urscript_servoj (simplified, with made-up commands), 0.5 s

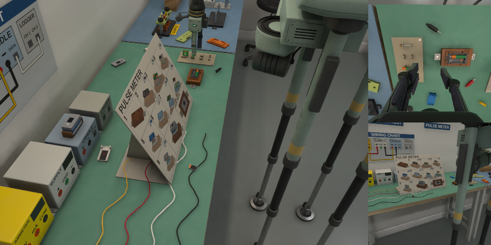R joints 106 108 -87 120 -73 84 13, 521 -287 858, 0 0 -100, 0 100 0, 51. Torso joints 602. Base. Camera 330 922 1550, 14 -72 -68, -98 -20 1
servoj([1.8532, 1.8869, -1.5185, 2.0959, -1.2665, 1.4582, 0.2338])
rq_move(146)
set_torso([0.602])
set_base([0.000, 0.000, 0.0000])

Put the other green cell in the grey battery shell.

servoj([1.8155, 1.8212, -1.6168, 1.9015, -1.3435, 1.4490, 0.0575])
